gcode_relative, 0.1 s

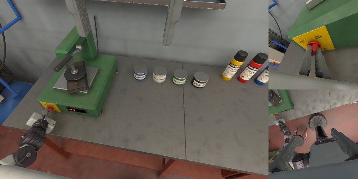R 303 61 1507, 0 0 -100, 0 -100 0, 104. L 447 554 910, 86 36 -38, 0 -73 -68, 12. Camera 128 17 1606, 61 11 -79, 18 -98 0

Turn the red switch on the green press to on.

T2 G91 G1 X0.0 Y0.3 Z-0.3 A0.2 B0.0 C0.0 S8.1
